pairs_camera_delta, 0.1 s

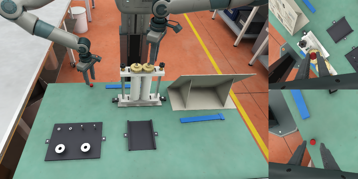R -282 -59 1100, -4 67 74, -44 65 -62, 46. L 92 -142 833, -4 67 74, -44 66 -61, 21. Base. Camera 1602, 4 -67 -74

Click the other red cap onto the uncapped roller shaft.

R: position x=+0 y=+4 z=+6 | L: position x=-6 y=-1 z=+2 grip=-20 | base forward=+0 left=+0 turn_left=+0.0
